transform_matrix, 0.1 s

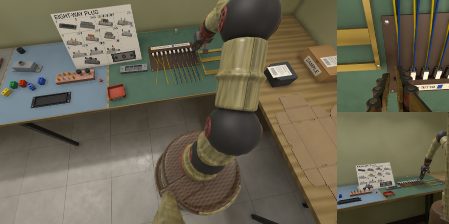R 617 -353 58, 45 -14 -88, 32 95 1, 10. Base. Camera 29 159 737, 37 -20 -91, -47 -88 0
matrix: -0.835 0.320 0.447 0.617 0.287 0.947 -0.142 -0.353 -0.469 0.009 -0.883 0.058; gripper: 0.010
base: 0.000 0.000 0.000

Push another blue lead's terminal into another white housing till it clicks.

matrix: -0.837 0.320 0.443 0.596 0.284 0.947 -0.149 -0.402 -0.467 0.001 -0.884 0.056; gripper: 0.011
